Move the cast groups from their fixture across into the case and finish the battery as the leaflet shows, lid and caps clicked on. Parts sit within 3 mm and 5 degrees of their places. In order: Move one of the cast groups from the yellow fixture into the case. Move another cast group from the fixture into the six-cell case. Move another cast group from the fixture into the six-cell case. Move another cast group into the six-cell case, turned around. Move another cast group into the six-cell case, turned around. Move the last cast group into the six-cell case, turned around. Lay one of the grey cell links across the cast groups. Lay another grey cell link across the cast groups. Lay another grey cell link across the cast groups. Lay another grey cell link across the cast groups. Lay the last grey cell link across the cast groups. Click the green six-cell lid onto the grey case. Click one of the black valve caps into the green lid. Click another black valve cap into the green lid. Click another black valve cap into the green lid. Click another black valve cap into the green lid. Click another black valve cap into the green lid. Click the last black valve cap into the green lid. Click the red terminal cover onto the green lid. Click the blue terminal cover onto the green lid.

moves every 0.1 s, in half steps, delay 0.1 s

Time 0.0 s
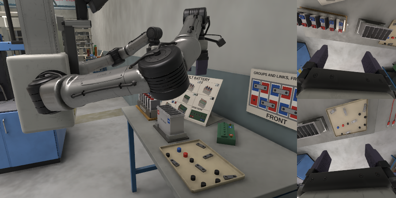C516 R545525430500600500530500405094e513515364 L513529546500600500530500405094e449519581

hold
B500502503
B500506512
B500512525
B500518538
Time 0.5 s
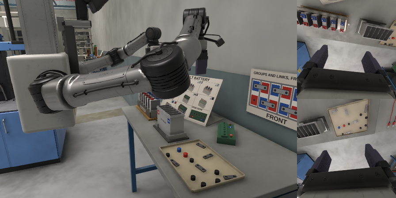C516 R545525437500600500534500406094e515515370 L509530551500600500533500406094e443519585

B500523548
B501528558
B503532565
B505535571
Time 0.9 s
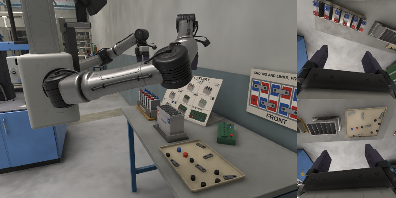C516 R541525473500600500549500413094e523515402 L487530580500600500549500413094e416519602

B507537575
B509538578
B511537577
B513535575
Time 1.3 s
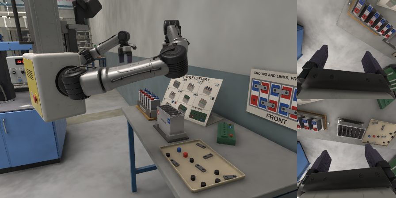C516 R529525522500600500568500426094e529515449 L452529614500600500567500426094e378519619

B514531570
B514527563
B513523554
B511518545
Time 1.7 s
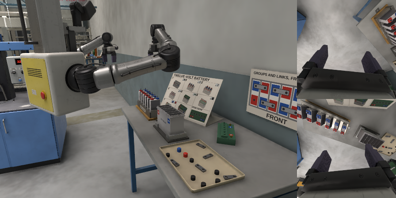C516 R516525558500600500579500439094e528515481 L423529634500600500579500439094e353519625

B509513534
B506508522
B503504509
hold
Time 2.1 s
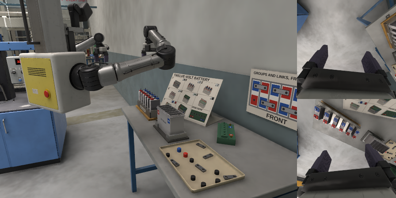C516 R507525575500600500585500447094e526515503 L408529643500600500585500447094e337519628

hold
hold
hold
hold
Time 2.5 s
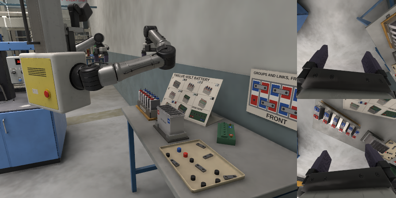C516 R507525574500600500584500447094e526515503 L409530642500600500584500446094e336519628

hold
hold
R502512495500494500468e504498489
R503530487500484500500e507494474
R504556478500472500500e513498455
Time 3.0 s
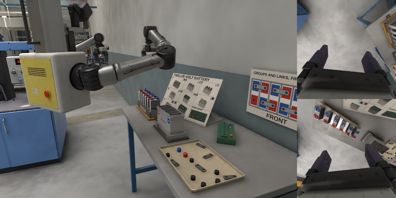C516 R507526574500600500585500448094e526515502 L408529643500600500584500446094e336519628

R506578468500458500500e516502443
R509598460500448500500e521526438
R511610454500442500500e521550443
R511616454500440500500e519556439
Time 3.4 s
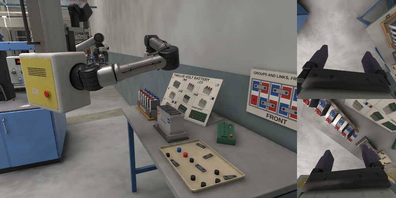C516 R509545566500600500598500480069e530520488 L408529643500600500584500446094e336519628

R509614455500440500500e513554446
R508604458500444500500e509546451
R507590465500454500500
R504568478500472500500
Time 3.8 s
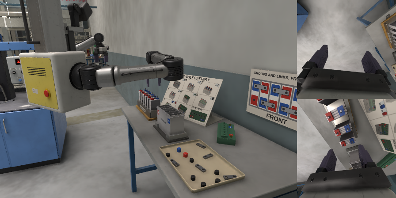C516 R511567558500600500598500519062e532528480 L408529643500600500584500446094e336518628

R502544490500486500500
R502520499
R502506499
hold
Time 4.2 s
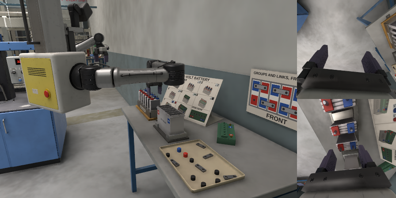C516 R511577555500600500595500533062e533533476 L408529643500600500584500446094e336519628

R500500500
hold
hold
hold
R500510500498500501500
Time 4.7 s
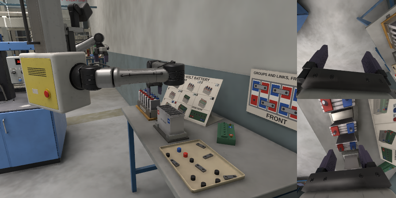C516 R511577555500600500595500532062e533533476 L408529643500600500584500446094e336519628

R501522502
R501526502
R500524500500502500474
hold
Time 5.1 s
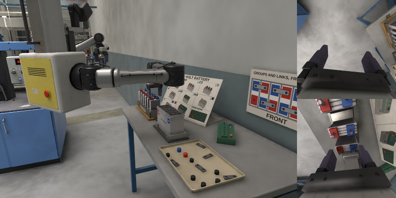C516 R512582555500600500595500532062e533535476 L408529643500600500584500446094e336519628

R500504500
hold
hold
hold
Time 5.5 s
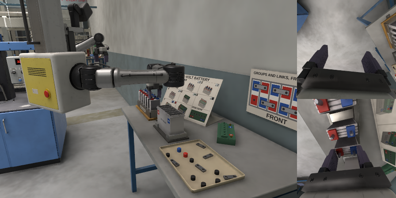C516 R512583555500600500595500531049e533535476 L408529643500600500584500446094e336519628

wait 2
R499498498
R500482500
R500458500
R501418502
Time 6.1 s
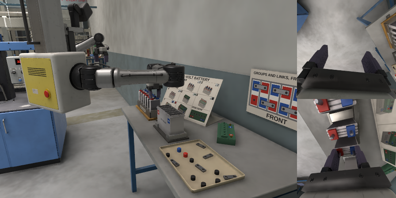C516 R511582555500600499595500531045e533535476 L408530643500600500584500446094e336519628

R503382501e499452498
R507366492e498446492
R512370474e496452484
R522394442e497468450
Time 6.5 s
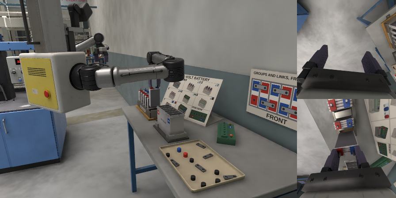C516 R512557554500600500595501532045e532524475 L408529643500600500584500446094e336519628

R531422411500500500500e497486417
R538456387e492504394
R540482379e485516385
R537500390e480524389
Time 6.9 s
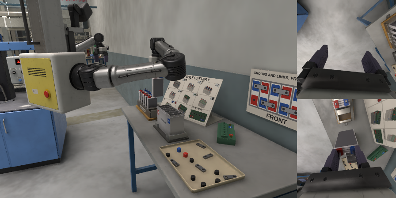C516 R518544537499600500595501532045e531523460 L408529643500600500584500446094e336519628

R531510411e478522411
R520522445e483518439
R510528475e489512465
R503518496
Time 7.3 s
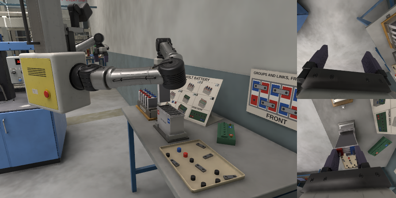C516 R524547518500600500595500532045e527528441 L408530642500600500584500446094e336519628

R503504501
hold
hold
hold
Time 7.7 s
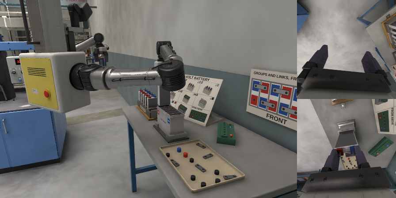C516 R524550517500600500595500532045e526528439 L408529643500600500584500446094e336519628

hold
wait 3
R501498502502500499500
R504504503
R503510501
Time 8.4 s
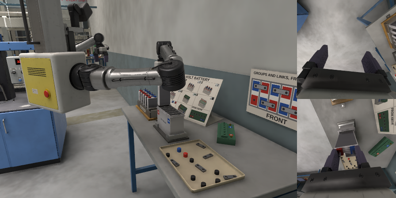C516 R524550517500600501595500532045e526528439 L408529643500600500584500446094e336519628

R502518499
R500536500
R500556500
R502580499
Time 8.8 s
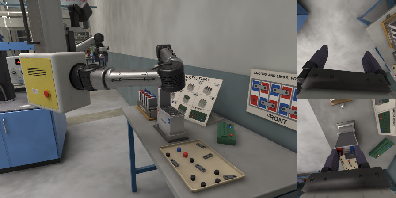C516 R524556517500600501595500532045e526530438 L408529643500600500584500446094e336519628

R502592499501500502500
R500584500
R501562502
R503542501
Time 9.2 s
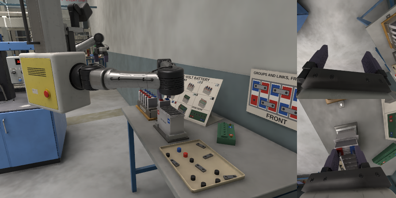C516 R524577517499600501595500532045e525533435 L408530643500600500584500446094e336519628

R502524499
R502508499
hold
hold
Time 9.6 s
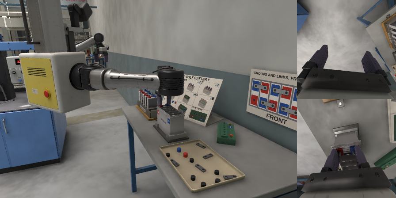C516 R524582517499600501595500532045e525534435 L408529643500600500584500446094e336519628

R500502500500500500514
R500502500500500500513
hold
hold
hold
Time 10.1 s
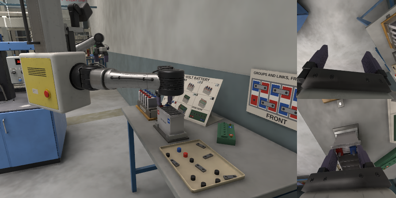C516 R524582517499600501595500532058e525534435 L408530643500600500584500446094e336519628

hold
R500492500
R500478500
R496466511500500500504
R491462527
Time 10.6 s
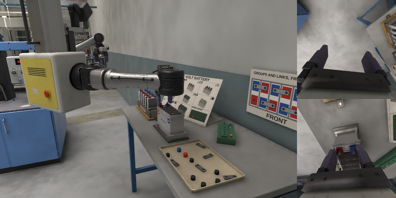C516 R524580517499600501595500532058e525534435 L408530643500600500584500446094e336519628

R482468554
R472484583499500498500e528488587
R464496603e529488611
R461502611e523490618
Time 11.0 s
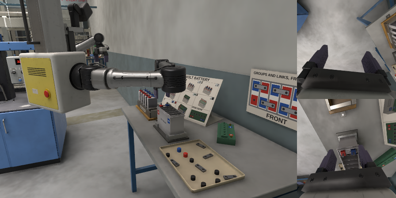C516 R520574531500600501595500532062e531531453 L408529642500600500584500446094e336518628

R461502611
R460498612
R463500606
R468502592500498500500
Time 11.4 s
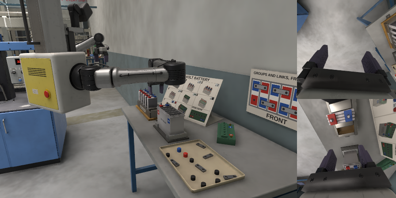C516 R511574555500600500595500532062e532530479 L408529643500600500584500446094e336519628

R477508565
R487516533500500500500
R496518511
R501510502
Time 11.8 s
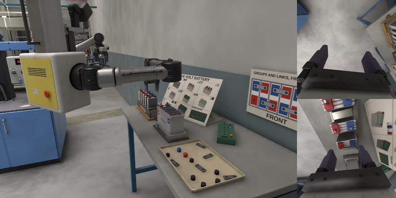C516 R507576567500600500595500532062e531532489 L408529643500600500584500446094e336519628

hold
R500500500
hold
hold
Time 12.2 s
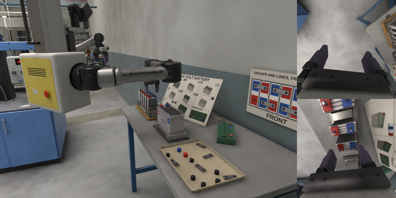C516 R507577567500600500595500532062e531532489 L408529643500600500584500446094e336519628

hold
R500512500
R500524500e499502503
R500528500
R502522499500500500474
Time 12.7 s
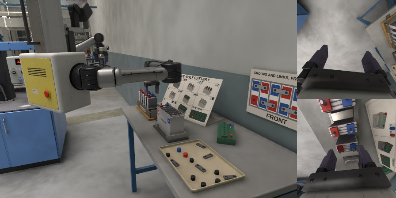C516 R507580567500600500595500532062e531532489 L408529643500600500584500446094e336519628

R500514500
R500504500
hold
hold
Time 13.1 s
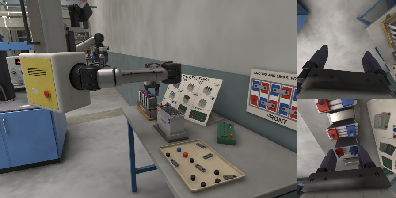C516 R507583567500600500595500532056e531533489 L408529643500600500584500446094e336519628

hold
hold
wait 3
R500496500
R500482500
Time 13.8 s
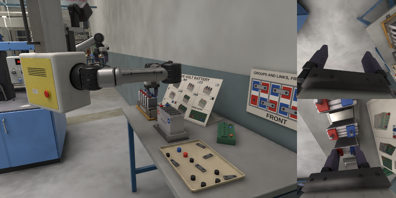C516 R507583567500600500595500532045e531533489 L408529643500600500584500446094e336519628

R500458500
R501418502
R503382501
R505366493
